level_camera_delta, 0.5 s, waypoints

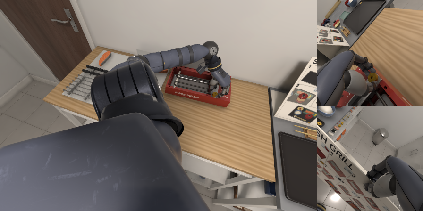R 462 312 -318, -19 98 8, 89 21 -40, 0, tips 16 39 125, 22 53 125, 5 50 126, -12 47 122, -27 50 109. L 287 562 454, 0 100 0, -80 0 60, 17, tips 15 -30 124, 24 -62 125, 6 -63 125, -10 -43 56, -22 -42 51. Base. Head 73 56. Camera 646, 0 83 56, 100 0 0

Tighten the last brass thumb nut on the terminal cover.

R500499500t500516494i499493497m500494497r500499499l500500500 L500500500500463500508t500504500i500495500m500495500r500501501l501501501 B500500500 E500500
